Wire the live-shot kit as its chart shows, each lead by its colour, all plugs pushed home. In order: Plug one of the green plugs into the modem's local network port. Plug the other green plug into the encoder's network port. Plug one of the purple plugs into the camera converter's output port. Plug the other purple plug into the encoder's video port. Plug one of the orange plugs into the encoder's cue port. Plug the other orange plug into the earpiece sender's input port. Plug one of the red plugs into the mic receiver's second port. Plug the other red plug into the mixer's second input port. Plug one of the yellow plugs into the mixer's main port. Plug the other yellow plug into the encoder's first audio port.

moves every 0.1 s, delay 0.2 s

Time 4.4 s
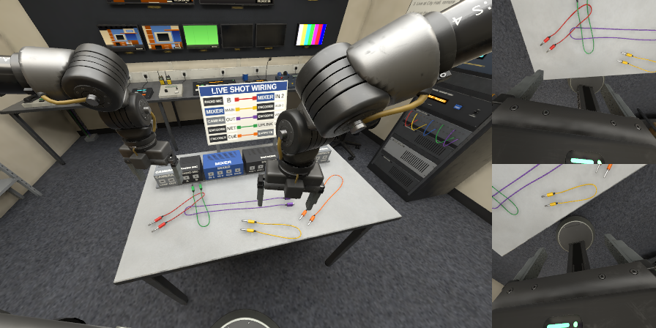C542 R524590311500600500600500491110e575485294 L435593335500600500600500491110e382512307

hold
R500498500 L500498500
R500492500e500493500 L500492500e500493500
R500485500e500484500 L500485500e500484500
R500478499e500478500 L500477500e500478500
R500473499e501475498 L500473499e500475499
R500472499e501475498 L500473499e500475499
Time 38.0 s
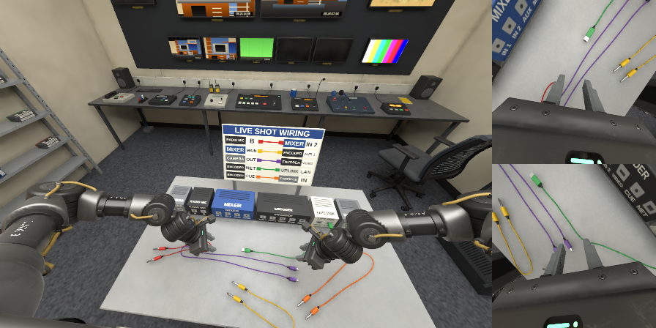C542 R546674313468593519551500586035e624579300 L459674320537592514534500406035e375587306

R437506515500482500500e440505534 L439493493499478502500
R437509515500483500500e438507528 L445493494500480501500
R439512515501483500500e440509521 L454494495500483501500
R448517512501486501500e447512513 L466496496499487501500
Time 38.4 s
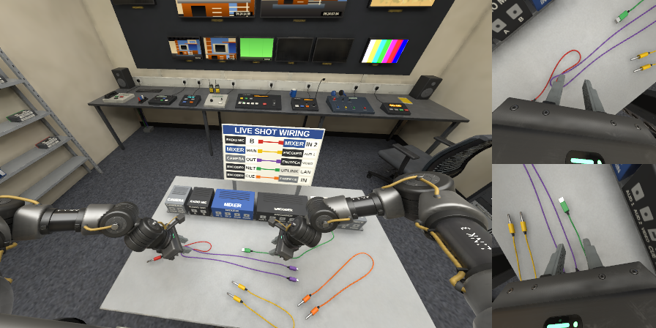C542 R520677319464593510528500596035e600581314 L436671318531592523561500421035e358579289

R460522509500489501500 L477497498499491501500
R477522506500493500500 L489499499
R489519503 L497499500500499500500
R498511501
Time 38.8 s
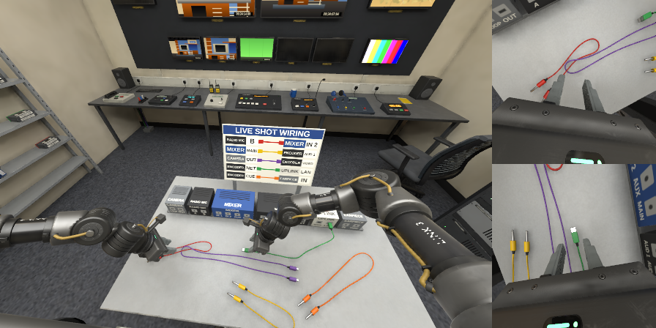C542 R503685323463593504512501599035e581587317 L425670317526593526571500430035e353576282

hold
hold
hold
R500500500
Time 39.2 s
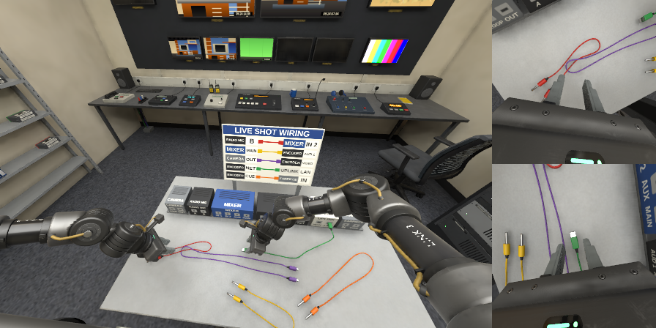C542 R502688324463593504511500599035e580589317 L425670317526593526571500430035e352576281

R501504500500499500491
R502510500500498500500
R502515499500498500500
R502519499500498500500
R501519500
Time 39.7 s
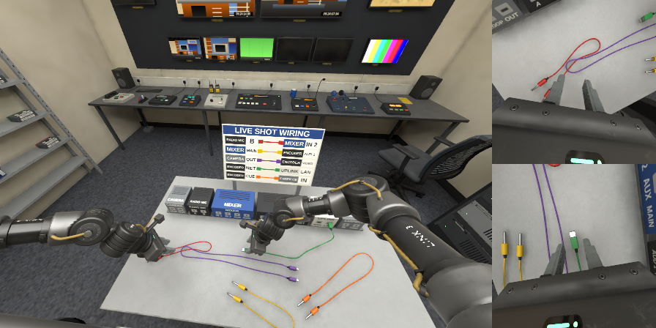C542 R502690324462593504510500600027e579591316 L425670317526593526571500430035e353576281

R501516500
R500511500
R500506500
R500503500
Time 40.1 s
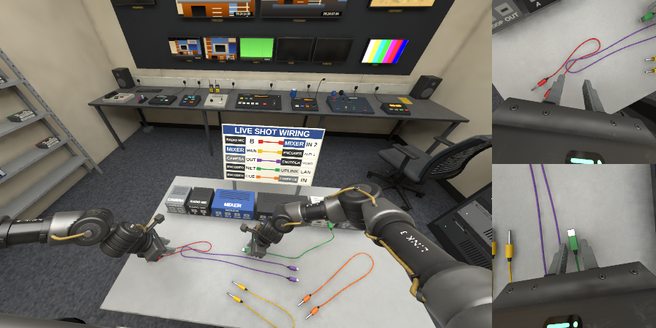C542 R502698323462593503508500600026e578595314 L425670317526593526571500430035e353576281

R500501499
R500501499500500500474
R500500500
hold
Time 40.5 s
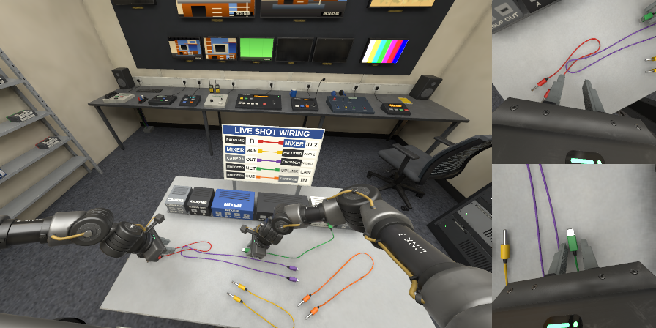C542 R502699323462593503508500600026e578596314 L425670317526593526571500430035e353576281

hold
hold
hold
R500495500
R501486500500501500500e504489505
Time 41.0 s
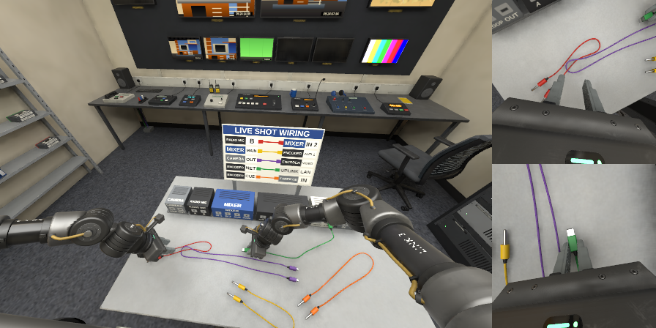C542 R502699323462593503508500600014e578596314 L425670317526593526571500430035e353576281

R506474500500505500500e512481507
R514464501500510500500
R527463502500518500500
R540469504500528500500
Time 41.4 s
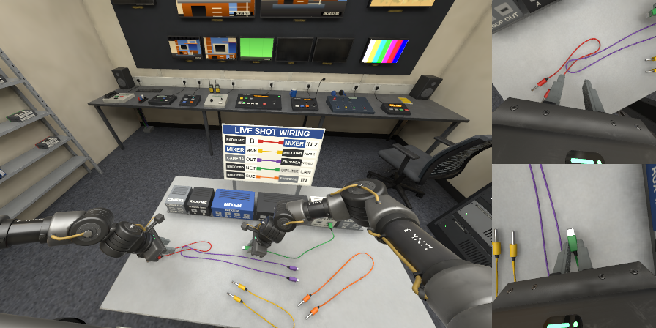C542 R505689324463593506515500599014e583590316 L425670317527593526571500430035e353575281

R550479505499535500500e547491488
R554488505499538500500e544495485
R554494505500538500500e538499483
R554497504500538500500e535499483
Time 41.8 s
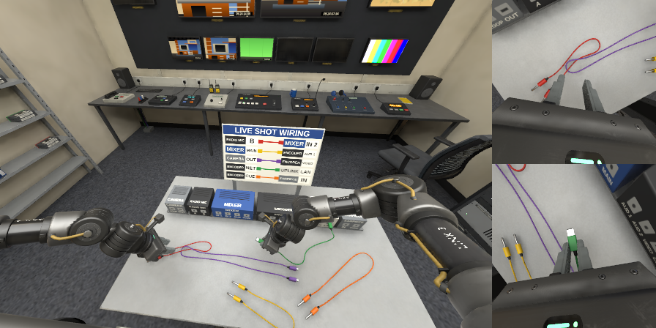C542 R523680326469593521556500583014e600585312 L425670317526593526571500430035e352575281

R553497505500538500500
R554497505500538500500
R554499508500538499500
R554502512500538499500e516498490
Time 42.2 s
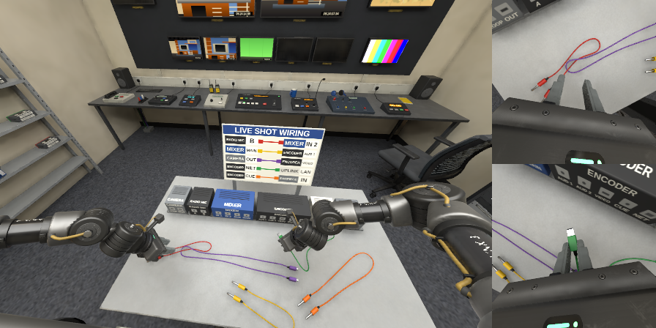C542 R545678328483593534590501543014e614585305 L425670317527593526571500430035e353575281

R548509519500534500500e509499493
R537516525500525500500
R524519525500516500500
R512516521500508500500
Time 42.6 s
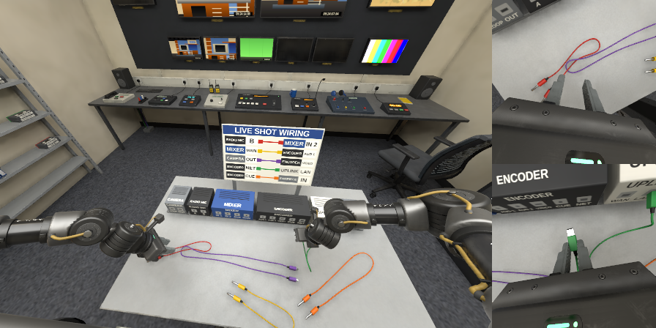C542 R565683336501593537600500495014e619585302 L425670317526593526571500430035e352575282

R504510514
R501504506
hold
hold
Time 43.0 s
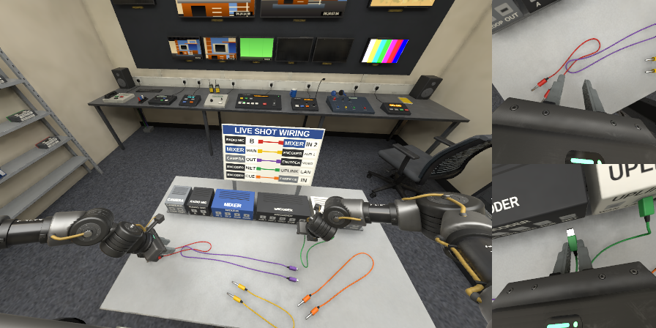C542 R567686341503593537600501491014e617587301 L425670317526593526571500430035e352575281

hold
hold
R501501504501500499500
R501501508
R501501509
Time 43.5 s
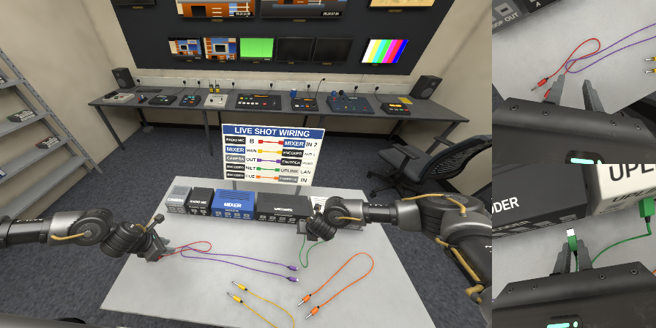C542 R567686341503593538600500491014e617587301 L425670317526593526571500430035e352575281

R501500508
R501499508
R501499508
R501500509
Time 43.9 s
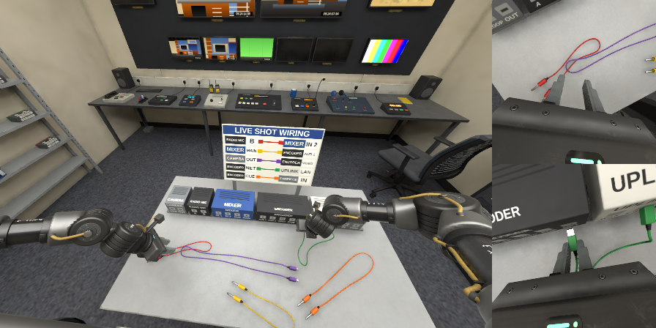C542 R568686345504592538600500491014e616587302 L425670317526593526571500430035e352575281

R501500510e495497505
R501499513
R502499515
R502499513501501500500
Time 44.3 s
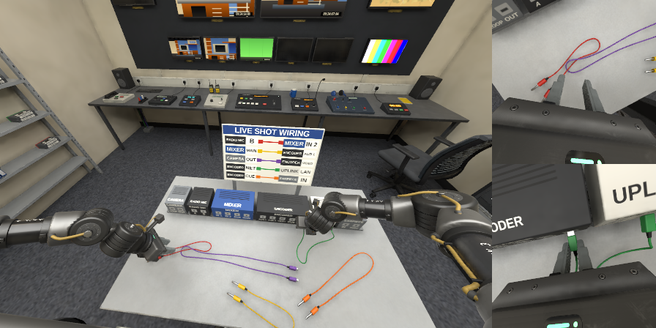C542 R568686348504593537600500491014e615586304 L425670317526593526571500430035e353575282

hold
R501500508
hold
L500501501
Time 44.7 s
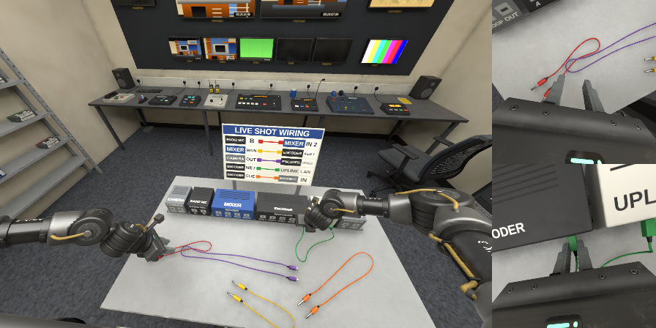C542 R568686350504593536600500491014e614586305 L425670317526593526571500430035e353575282

R501500506
R501500503
R500500501
R500500499
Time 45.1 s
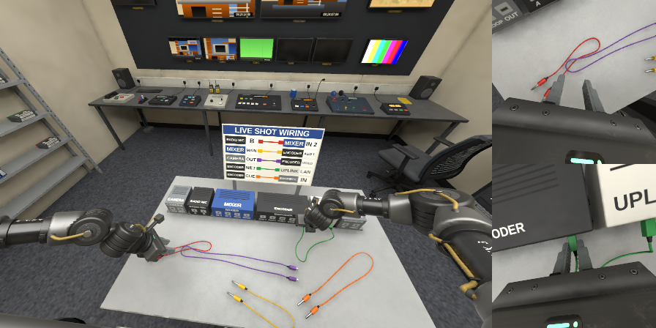C542 R568686349504593537600500490014e615586304 L425670317526593526571500430035e352575282

hold
R500500499
hold
hold
R500500499500500500518
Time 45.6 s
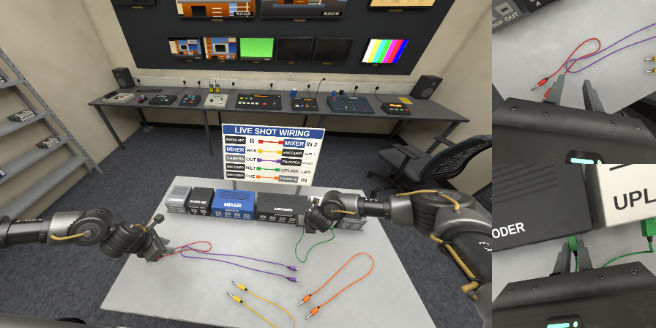C542 R568686349504592538600500490014e615587303 L425670317526593526571500430035e352575281

hold
hold
R500499499
hold
hold
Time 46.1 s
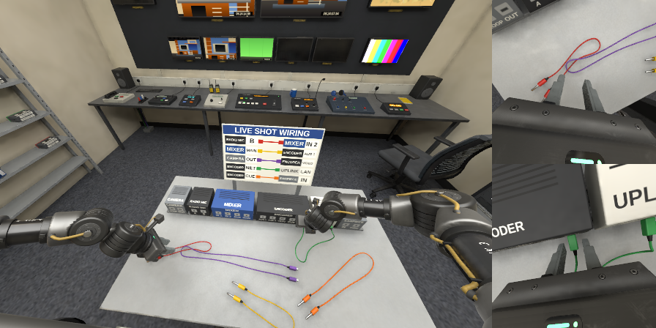C542 R568686349504592538600500490032e615587304 L425670317526593526571500430035e352575281

R500496498
R499489493500499500500
R497480484500495500500
R495472474500490500500e514482496
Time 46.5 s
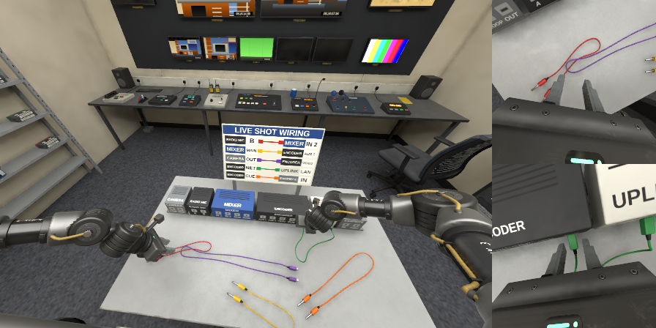C542 R568683347504592538600500491032e616586303 L425670317526593526571500430035e352575281

R491473465501482500500e520481492
R487480460501472500500
R486491459501465500500
R486498462501462500500
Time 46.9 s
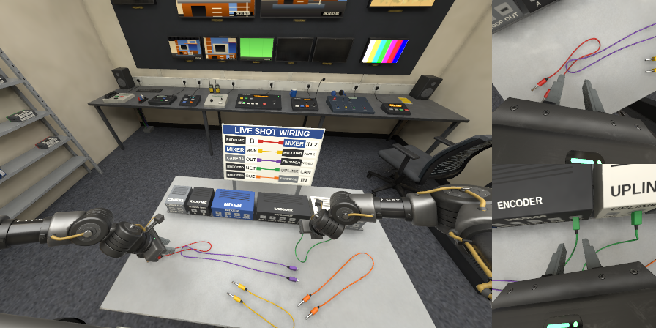C542 R564674335495592539599500515032e624579300 L425670317527593526571500430035e353575281

R486504464500462501500
R485505466500462501500
R485508466501462501500e511503486
R485510467501463501500
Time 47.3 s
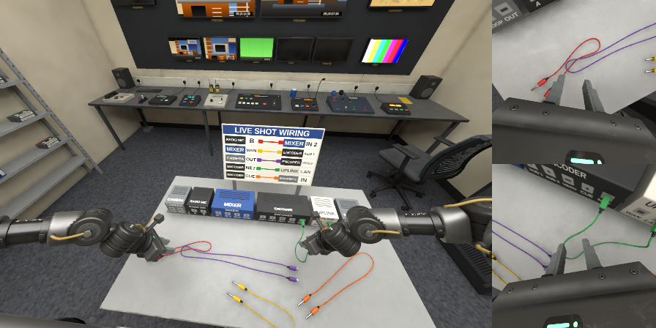C542 R558675320475592531578500563032e632581291 L425670317526593526571500430035e352575281

R486515469500466502500
R488522473500470502500
R493524480500478501500
R496522489500487500500
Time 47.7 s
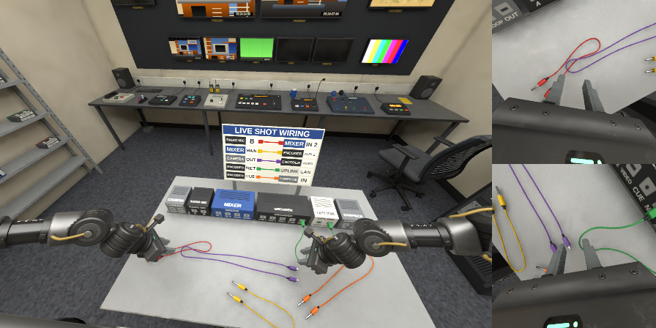C542 R553681308462591517541500591032e633584289 L425670317526593526571500430035e353576281

R498516496500495500500
R499508499
hold
hold
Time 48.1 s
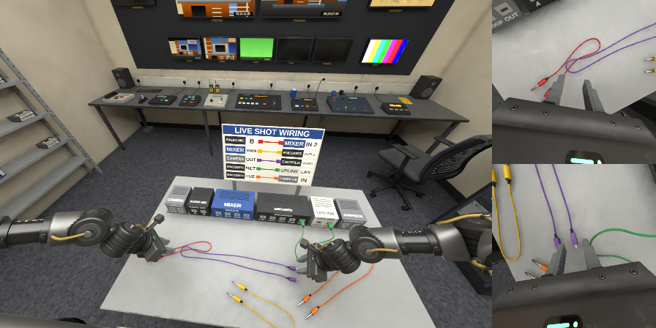C542 R552688305460591512530500596032e631588288 L425670317526593526571500430035e352576281

R501506500500497500500
R502512500500494500500
R502518500500494500500e494507503
R501519501500496500500e493508503
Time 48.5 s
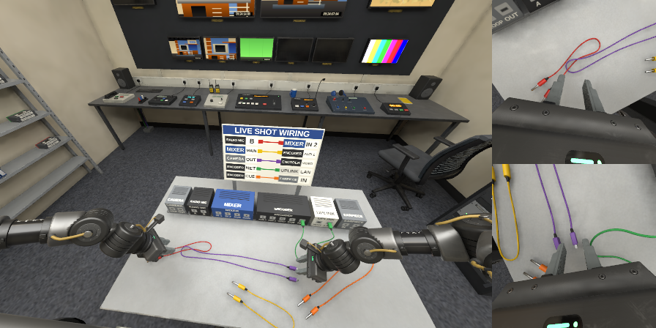C542 R552690305459591511526500597032e631589289 L425670317526593526571500430035e352576281

R500517501e494509501
R500513500e496508499
R500509499e498505499
R500505500e499503500
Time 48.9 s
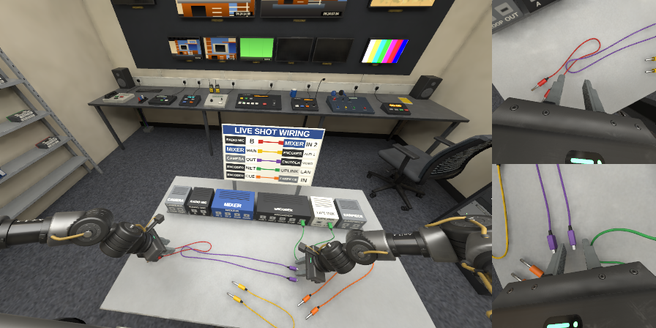C542 R552697305459591509522500597032e628593289 L425670317526593526571500430035e352576281

Re500501500
R500500500500500500468
hold
hold
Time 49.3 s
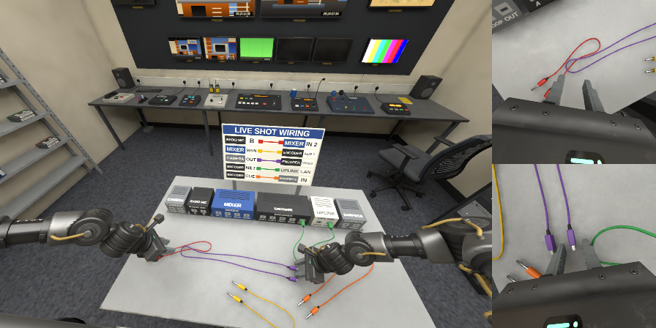C542 R552698305459591509522500597028e628594289 L425670317526593526571500430035e352575281

hold
R500499500
R500491500501499500500
R498480500502498500500 L502500500500500500507
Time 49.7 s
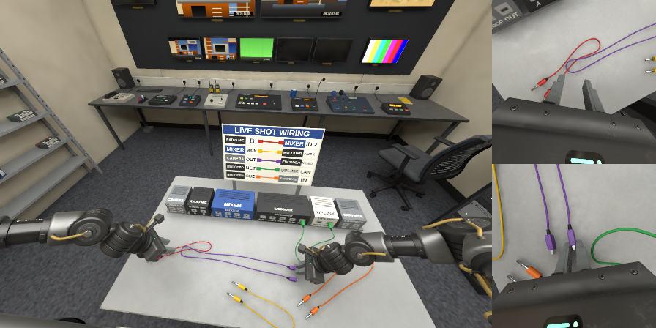C542 R552698305459591509522500597010e628593289 L425670317526593526571500430035e352575281

R495468501506495499500 L509498498
R490460501512492498500e508480503 L518497495499500499500
R483462503520486498500 L530495493
R477469503526481498500 L541493491498500499500
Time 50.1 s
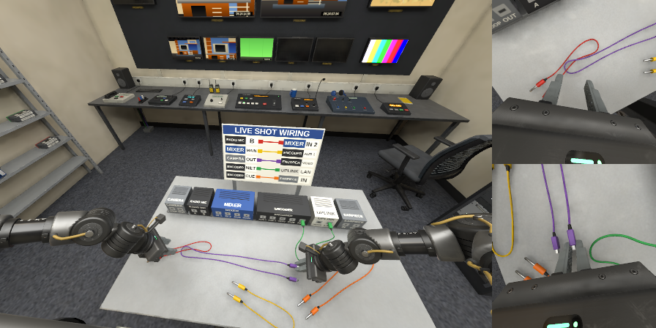C542 R550687305460590515516491598010e631588289 L428669316527593526571499430042e354577284

R474479504529479500500 L551491489497500498500e533512543
R475485504530478503500 L557490488497500498500
R476489504531478505500 L560491486497500499500
R475490504531478507500 L561491486497500498500
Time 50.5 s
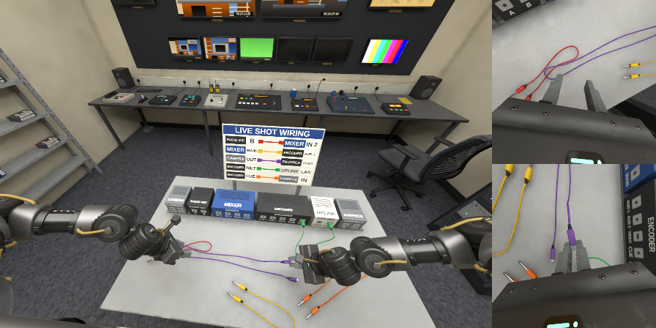C542 R539676307450579537485451586010e633592284 L450666311530593523571494430042e366582299

R475491505531479510500 L561490486496500498500
R475491505530479512500e496522484 L560490486496500498500e580497550
R475491504529479514500 L560490487497500498500
R475490504527479516500 L560491488497500498500
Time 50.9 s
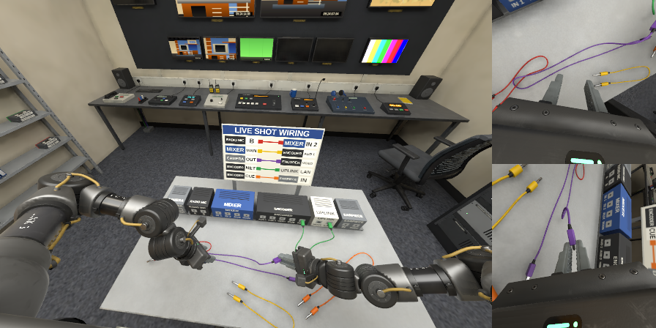C542 R530673308432556546474422557010e633603275 L472662306532593519571490430042e394584321

R477492503523480516500 L561492489497500498500
R481493502519483514500 L560494491497500499500
R486495501513488511500 L554497496497500499500
R489496501509492508500 L546501501
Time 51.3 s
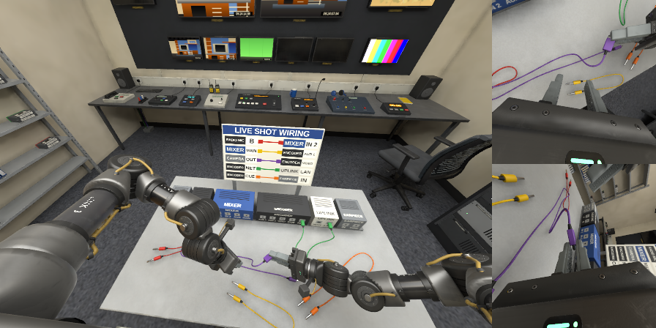C542 R520669310410523537483403519010e628609275 L499659302534593515570485430042e426582331

R494498500504495504500 L533504505499500499500
L521504506e512503500
R500500500500500500500 L510502504e505501500
Le501499501
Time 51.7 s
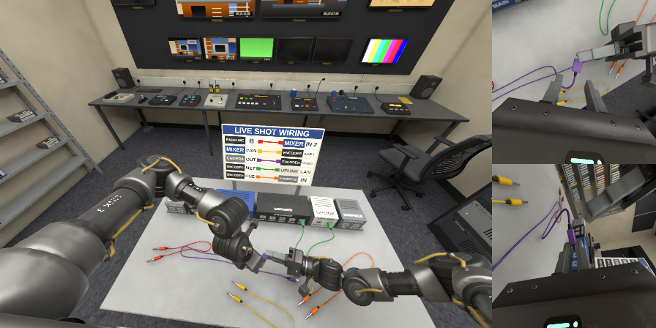C542 R518668310407516533488402512010e625611276 L511660303535593513570483431042e438583331

R500500500 L500500500
hold
hold
hold
L503509501500501499500
